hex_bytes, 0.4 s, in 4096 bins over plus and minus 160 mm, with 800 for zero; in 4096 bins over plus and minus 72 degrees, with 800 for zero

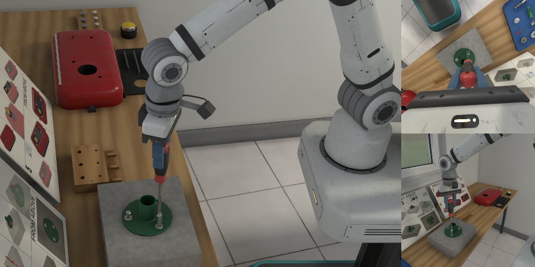R -21 786 894, 1 100 0, -24 0 -97, 31. Base. Camera 1065, 5 63 78, 100 -7 0

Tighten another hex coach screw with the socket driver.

8037EF80D7F8800B56FFF800800800
